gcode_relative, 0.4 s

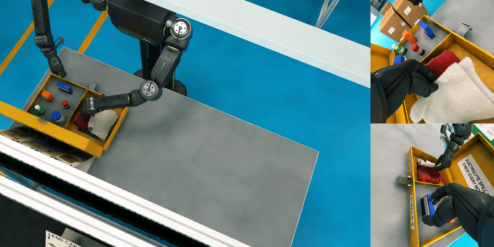R 356 -342 157, -6 -6 -100, 64 76 -9, 35, tips 13 15 104, 20 63 105, 5 62 105, -8 34 56, -18 32 50. L 490 -103 89, 0 26 -97, 0 97 26, 0, tips 13 -35 103, 19 -47 105, 5 -47 104, -9 -36 47, -18 -35 43. Base. Camera 1027 550 1894, -36 -10 -93, -40 91 6

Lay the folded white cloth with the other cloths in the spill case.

T1 G91 G1 X0.0 Y0.0 Z0.0 A0.0 B0.0 C0.0 S34.4
T2 G91 G1 X0.2 Y-17.6 Z-14.6 A-2.1 B-0.1 C-0.1 S0.0
